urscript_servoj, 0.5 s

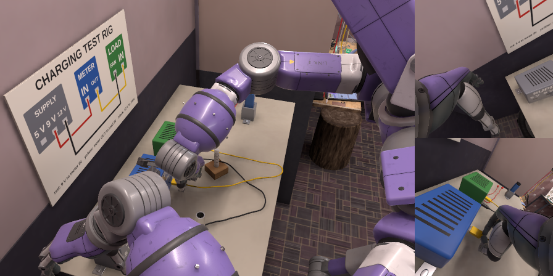R joints 124 -2 -117 70 88 -100 162, 535 -22 30, 6 0 -100, -2 -100 0, 0, tips 17 37 107, 19 52 109, 7 44 65, -10 42 58. L joints 93 62 -43 104 57 -86 40, 571 335 192, 0 0 -100, -99 -17 0, 96, tips 15 12 123, 21 -106 124, 4 -106 125, -13 -107 122. Torso joints 368. Base. Camera 295 587 732, 22 -74 -64, -96 -28 0
servoj([2.1620, -0.0376, -2.0365, 1.2214, 1.5364, -1.7507, 2.8358]) # right
rq_move(255) # right
set_thumb([0.017, 0.037, 0.107]) # right
set_index([0.019, 0.052, 0.109]) # right
set_middle([0.007, 0.044, 0.065]) # right
set_ring([-0.010, 0.042, 0.058]) # right
servoj([1.6292, 1.0885, -0.7590, 1.8135, 1.0011, -1.4989, 0.6972]) # left
rq_move(0) # left
set_thumb([0.015, 0.012, 0.123]) # left
set_index([0.021, -0.106, 0.124]) # left
set_middle([0.004, -0.106, 0.125]) # left
set_ring([-0.013, -0.107, 0.122]) # left
set_torso([0.368])
set_base([0.000, 0.000, 0.0000])

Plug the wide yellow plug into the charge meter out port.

servoj([2.1074, -0.0366, -1.9639, 1.1434, 1.4527, -1.7993, 2.7737]) # right
set_thumb([0.018, 0.042, 0.104]) # right
set_index([0.020, 0.047, 0.106]) # right
set_middle([0.007, 0.045, 0.065]) # right
servoj([1.6293, 1.0855, -0.7604, 1.8082, 0.9995, -1.4974, 0.6949]) # left
